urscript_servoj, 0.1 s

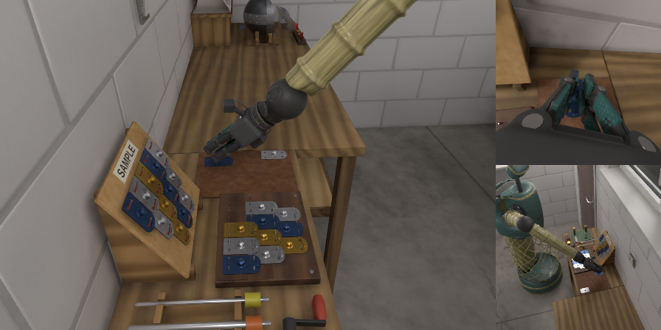R joints 125 31 18 98 1 11 134, 926 -292 92, 71 23 -67, 30 -95 0, 12. Torso joints 620. Base. Camera 405 281 571, 49 -66 -57, -81 -58 -2
servoj([2.1747, 0.5465, 0.3066, 1.7034, 0.0191, 0.1859, 2.3342])
rq_move(229)
set_torso([0.620])
set_base([0.000, 0.000, 0.0000])

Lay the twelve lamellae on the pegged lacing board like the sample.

servoj([2.2219, 0.5255, 0.2895, 1.8376, 0.0814, 0.2887, 2.3073])
rq_move(255)
set_base([0.000, 0.000, -0.0002])
